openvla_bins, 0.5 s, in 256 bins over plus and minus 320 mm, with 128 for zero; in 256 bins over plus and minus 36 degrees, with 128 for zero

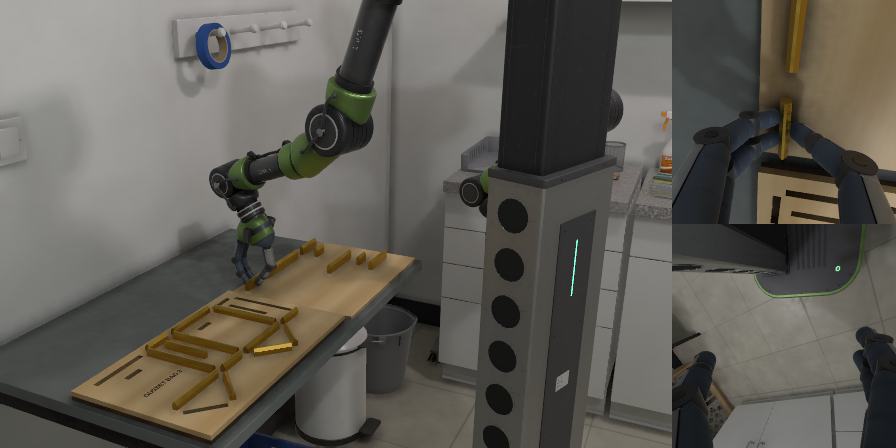R 435 133 1729, 20 97 11, -65 4 76, 126, tips 0 -75 146, 12 74 147, -12 74 147. L -190 123 1681, -9 93 36, 89 24 -39, 8, tips 0 13 146, 12 -12 147, -12 -11 147. Base. Camera 1484, -1 -95 -32

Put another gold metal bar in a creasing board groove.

128 128 128 128 128 128 255 128 128 128 128 128 128 128 128 128 128 122 126 128 128 128 0 128 117 121 128 136 123 128 136 123 128 128 128
